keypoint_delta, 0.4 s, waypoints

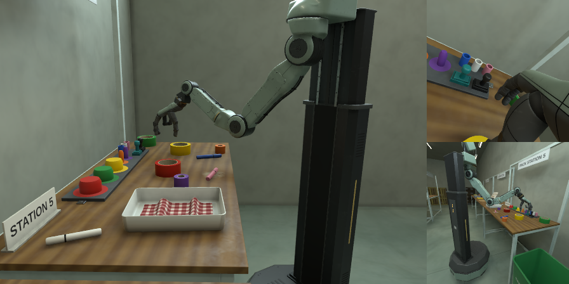R -240 298 1549, -2 100 0, -93 -2 37, 85, tips 19 4 148, 31 109 150, 8 108 150, -14 49 79. Base. Camera 1246, 0 22 98, 100 -1 0

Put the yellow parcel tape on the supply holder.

R569511494532498491477502508t501483499i500513500m500518500r500500500 B500500500
